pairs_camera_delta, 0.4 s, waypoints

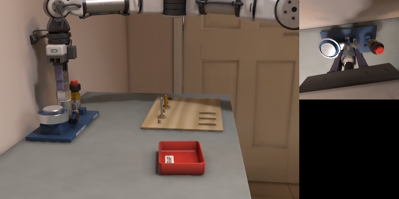R -258 -45 1061, 2 97 26, 4 -26 97, 38. Base. Camera 360, -2 -97 -26

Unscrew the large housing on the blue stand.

rotation rx=-0.1 ry=-7.7 rz=-2.1 grip=+16
